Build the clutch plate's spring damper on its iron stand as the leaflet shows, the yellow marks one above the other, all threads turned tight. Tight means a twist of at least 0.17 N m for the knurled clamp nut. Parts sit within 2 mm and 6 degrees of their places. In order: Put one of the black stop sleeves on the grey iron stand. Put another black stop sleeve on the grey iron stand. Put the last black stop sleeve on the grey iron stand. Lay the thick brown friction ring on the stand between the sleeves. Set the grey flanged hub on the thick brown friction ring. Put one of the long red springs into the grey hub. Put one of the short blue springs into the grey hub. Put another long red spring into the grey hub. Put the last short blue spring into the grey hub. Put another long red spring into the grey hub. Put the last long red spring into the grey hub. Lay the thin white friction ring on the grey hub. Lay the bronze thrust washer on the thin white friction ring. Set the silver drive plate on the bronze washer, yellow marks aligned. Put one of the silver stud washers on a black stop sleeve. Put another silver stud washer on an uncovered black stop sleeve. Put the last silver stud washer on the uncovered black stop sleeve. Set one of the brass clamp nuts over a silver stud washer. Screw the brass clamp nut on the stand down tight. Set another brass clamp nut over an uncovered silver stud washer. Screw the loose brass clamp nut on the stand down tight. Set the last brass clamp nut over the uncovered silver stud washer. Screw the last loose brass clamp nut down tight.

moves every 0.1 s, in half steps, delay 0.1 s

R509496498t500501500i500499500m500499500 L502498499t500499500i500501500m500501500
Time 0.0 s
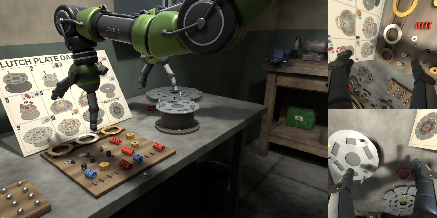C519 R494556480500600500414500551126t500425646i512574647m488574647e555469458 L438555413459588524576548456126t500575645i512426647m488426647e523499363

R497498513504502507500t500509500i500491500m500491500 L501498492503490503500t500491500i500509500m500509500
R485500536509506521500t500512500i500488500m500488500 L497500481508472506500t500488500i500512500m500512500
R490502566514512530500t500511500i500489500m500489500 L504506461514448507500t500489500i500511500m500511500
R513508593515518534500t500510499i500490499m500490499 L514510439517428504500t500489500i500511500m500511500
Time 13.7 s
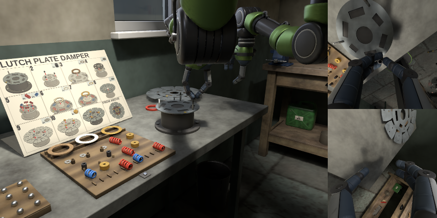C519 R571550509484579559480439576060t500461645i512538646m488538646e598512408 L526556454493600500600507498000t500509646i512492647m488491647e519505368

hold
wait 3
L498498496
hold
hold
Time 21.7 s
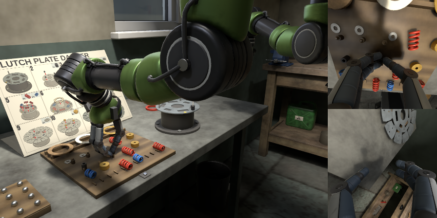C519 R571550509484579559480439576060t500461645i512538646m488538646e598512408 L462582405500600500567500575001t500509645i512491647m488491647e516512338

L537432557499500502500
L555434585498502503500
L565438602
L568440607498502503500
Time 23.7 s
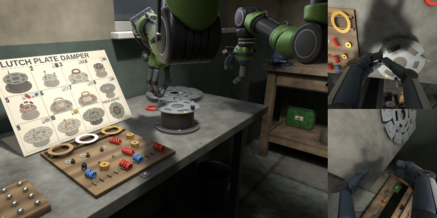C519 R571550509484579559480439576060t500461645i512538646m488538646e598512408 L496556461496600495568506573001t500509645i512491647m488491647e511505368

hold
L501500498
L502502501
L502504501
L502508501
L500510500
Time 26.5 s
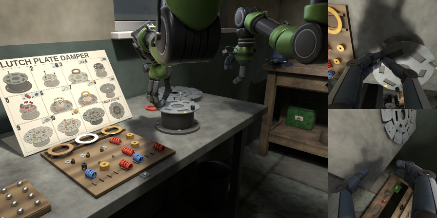C519 R571550509484579559480439576060t500461645i512538646m488538646e598512408 L496566462496600495568506573002t500509645i512490646m488490647e511505368

L501472498i500492501m500492501
L499448494500498500500i500496500m500495500
L491426480500492500500m500498500
L479422463500484500500
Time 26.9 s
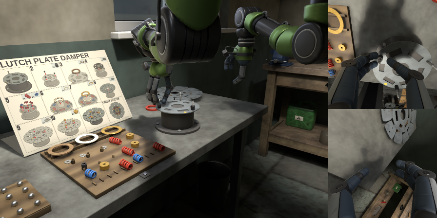C519 R571550509484579559480439576060t500461645i512538646m488538646e598512408 L496562462496600495568506573020t500519645i512482647m488482647e511505368

L458450434500470500500
L442486408501460498500
L432518390501452498500
L427532383503448500500
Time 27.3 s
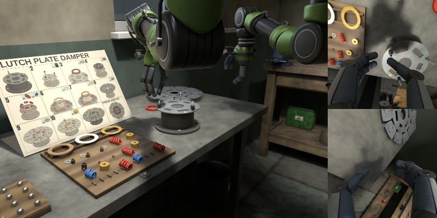C519 R571550510484579559480439576060t500461645i512538646m488538646e598512408 L491554454496600495558506581020t500519645i512482646m488481647e512507361

L425538382503448500500
L425540382503448500500
L427540383503448500500
L427542383503448500500
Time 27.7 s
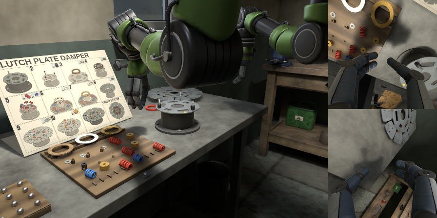C519 R571550509484579559480439576060t500461645i512538646m488538646e598512408 L479559436499600496533504594020t500519645i512482646m488481647e515511345

L427540383502448501500
L427540383502448501500
L427540383502448501500
L427540383502448501500
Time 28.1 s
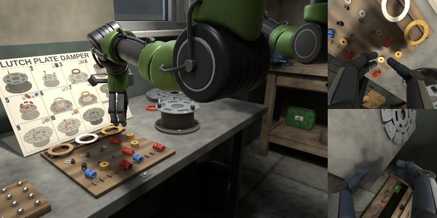C519 R571550509484579559480439576060t500461645i512538646m488538646e598512408 L467566417500600498505502600020t500519645i512482646m488481647e521512334

L427540383503448502500
L429540387503450502500
L440534402502456501500
L452528422500466503500
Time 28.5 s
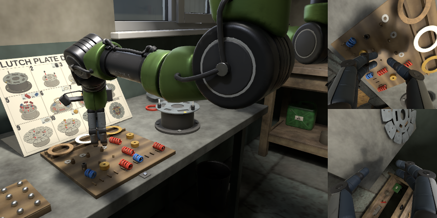C519 R571550509484579559480439576060t500461645i512538646m488538646e598512408 L455572399501600500476500597020t500519645i512482646m488481647e527512329

L469518450499478502500
L482510471499488502500
hold
hold
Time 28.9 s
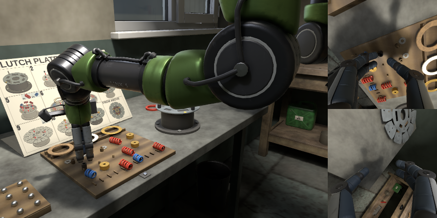C519 R571550509484579559480439576060t500461645i512538646m488538646e598512408 L449576389500600500462500592020t500519645i512482646m488481647e529512329

hold
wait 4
L502500501
hold
hold
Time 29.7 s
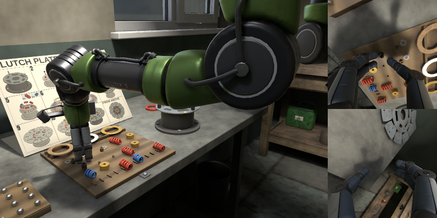C519 R571550509484579559480439576060t500461645i512538646m488538646e598512408 L449576389500600500461500592020t500519645i512482646m488481647e529512328

L501498498
hold
hold
L500516500
L500532500
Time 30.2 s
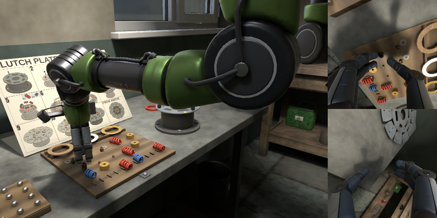C519 R571550509484579559480439576060t500461645i512538646m488538646e598512408 L449576389500600500461500592020t500519645i512482646m488481647e529512328

L500536500
L500526500
L501514498
hold
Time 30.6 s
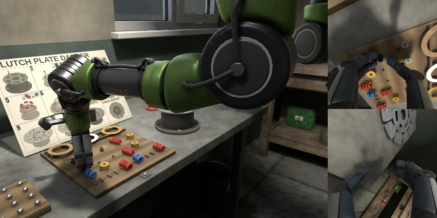C519 R571550509484579559480439576060t500461645i512538646m488538646e598512408 L448581389500600500461500592020t500519645i512482646m488481647e528512329

hold
hold
hold
Lt500495500i500504500m500505500
hold
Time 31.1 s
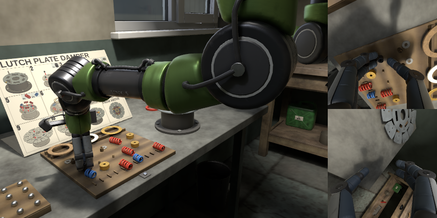C519 R571550509484579559480439576060t500461645i512538646m488538646e598512408 L449582389500600500461500592020t500519645i512482646m488481647e528512329

Li500504500m500506500
Lt500495500i500504500m500506500
Lt500495500i500504500m500506500
Lt500495500i500504500m500506500
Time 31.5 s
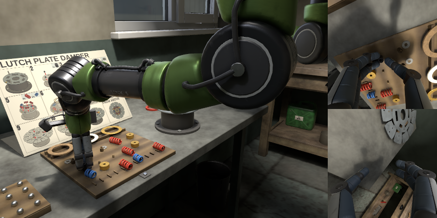C519 R571550509484579559480439576060t500461645i512538646m488538646e598512408 L449582389500600500461500592008t500513645i512487646m488488647e528512329

Lt500495500i500504500m500506500
Lt500499500i500501500m500501499
Lt500497498i500503498m500502498
Lt500496497
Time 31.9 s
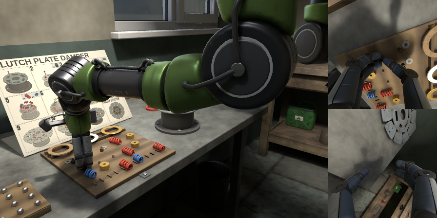C519 R571550509484579559480439576060t500461645i512538646m488538646e598512408 L449582389500600500461500592002t500510646i512488647m488493647e528512329

L503484502t500495498i500505498m500503499
L510460510500504500500t500496499m500502500
L524442531500508500500t500497499
L546438562500516500500t500498499i500504499
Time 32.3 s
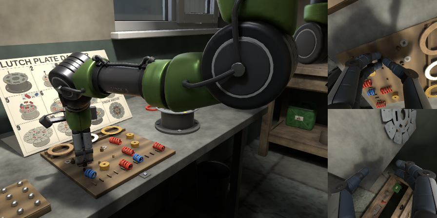C519 R571550509484579559480439576060t500461645i512538646m488538646e598512408 L449580390500600500461500592000t500508645i512489646m488494646e529512329

L564444587498520499500
L576452604498522499500m500501500
L580456609498524499500
L581456610498524499500t500497499
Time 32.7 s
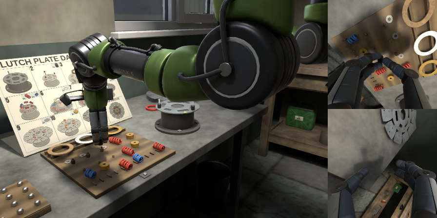C519 R571550509484579559480439576060t500461645i512538646m488538646e598512408 L459570403500600499472501596000t500509645i512489646m488494646e527512328

L581456610498524499500i500505498
L581456610498524499500t500496499
L581456610498524499500
L581458610498524499500
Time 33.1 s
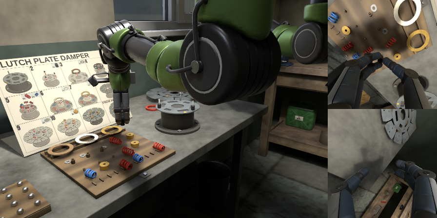C519 R571550509484579559480439576060t500461645i512538646m488538646e598512408 L471563421500600497485503599000t500509645i512489646m488494647e522512332

L583458611498524499500t500498499i500504499
L583460611498524499500
L583466611498524499500
L583472611498524499500m500500499
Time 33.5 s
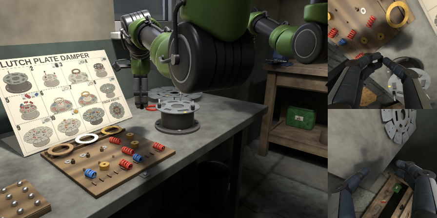C519 R571550509484579559480439576060t500461645i512538646m488538646e598512408 L484557439499600496498504600000t500509645i512489647m488494647e517512343

L584480613498524499500
L585486615500524500500
L585490615500524500500t500497499i500505498
L585494615500524500500t500496499m500501500
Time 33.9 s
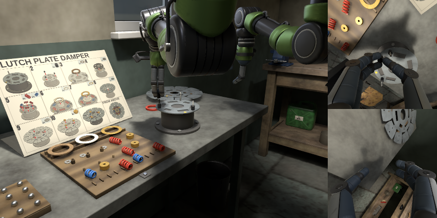C519 R571550509484579559480439576060t500461645i512538646m488538646e598512408 L497554458499600494511506599001t500509645i512489647m488493646e515509358

L584494613498524499500
L581494610498524499500
L571498594500520500500
L552504569500514500500
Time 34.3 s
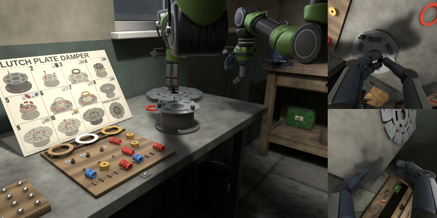C519 R571550509484579559480439576060t500461645i512538646m488538646e598512408 L510553476498600493524507597000t500508645i512489647m488493646e517502375

L532508540
L516508518501504498500
L506506505503502500500t500498499m500500501
hold
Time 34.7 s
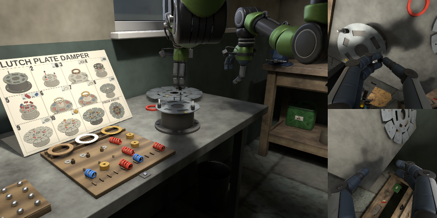C519 R571550510484579559480439576060t500461645i512538646m488538646e598512408 L516555484498600493529508595000t500508645i512489647m488493646e518497384

hold
hold
hold
hold
hold
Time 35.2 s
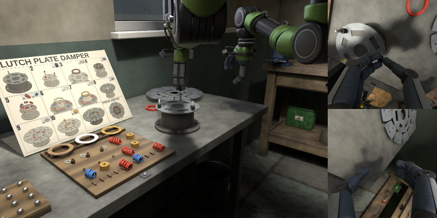C519 R571550509484579559480439576060t500461645i512538646m488538646e598512408 L516555484498600494529507595001t500509645i512489646m488493647e518497384

hold
L498498496
hold
L498498496
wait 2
L501498496
L502500497
L502504497
L502508497
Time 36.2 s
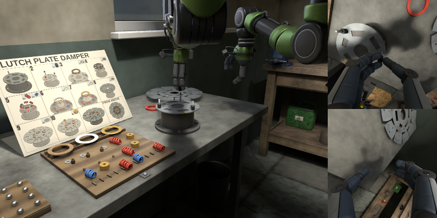C519 R571550509484579559480439576060t500461645i512538646m488538646e598512408 L516555483498600494529507595001t500509645i512489646m488493647e518497384

L502510497
L501512496
L500512497
L500512497
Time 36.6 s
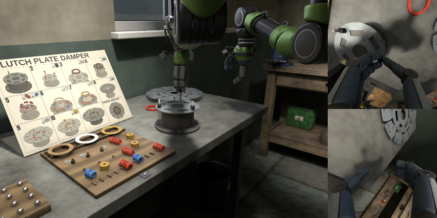C519 R571550509484579559480439576060t500461645i512538646m488538646e598512408 L516557483498600494529507595001t500509645i512489646m488493647e518497384

L500512497
L500512497
L500514497
L500514497
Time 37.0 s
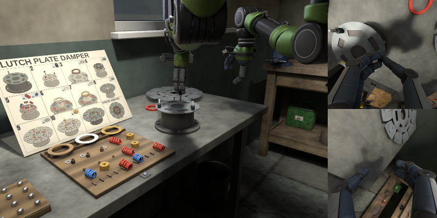C519 R571550509484579559480439576060t500461645i512538646m488538646e598512408 L516559483498600494529507595001t500509645i512489646m488493647e518497384

L500514497
L500512497
L500512497
L500512497
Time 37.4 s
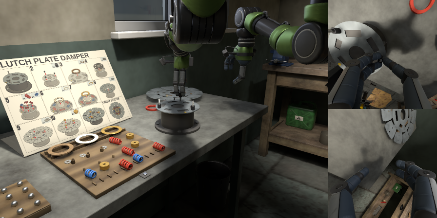C519 R571550509484579559480439576060t500461645i512538646m488538646e598512408 L516562484498600494529507595001t500509645i512489646m488493647e518497384

L500514497
L501514496
L501512496
hold
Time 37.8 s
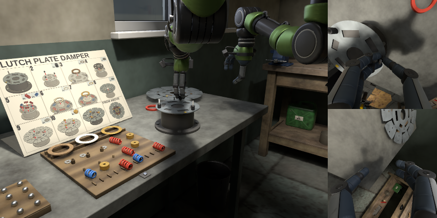C519 R571550509484579559480439576060t500461645i512538646m488538646e598512408 L516564484498600494529507595001t500509645i512489646m488493647e518497384

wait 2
L500498497
hold
Lt500498499i500503499
Lt500499500i500501500
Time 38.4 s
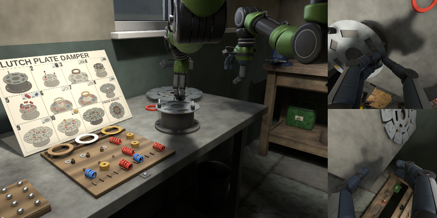C519 R571550509484579559480439576060t500461645i512538646m488538646e598512408 L516565483498600494529507595001t500509645i512489646m488493647e518497384

L500496497t500501500i500499500m500499500
Lt500502500i500498500m500497500
L500492497t500504500i500497500m500496500
L500472497t500505500i500496500m500495500
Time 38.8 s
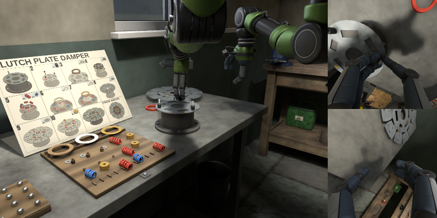C519 R571550509484579559480439576060t500461645i512538646m488538646e598512408 L516565483498600494529507595004t500511646i512487647m488492647e518497384

L495450493t500512500i500488500m500484500
L476440476500494500500t500518500i500481500m500480500
L448444453500486500500t500524500i500477500m500475500
L419462431501480498500t500526500i500473500m500475500
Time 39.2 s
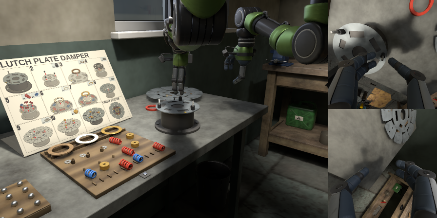C519 R571550510484579559480439576060t500461645i512538646m488538646e598512408 L514558482498600494528507596034t500525646i512474647m488476647e518498383

L401480416501476498500t500520500i500481500m500479500
L391494406503474500500i500490499m500487499
L388500403502472501500
L388504403502470501500
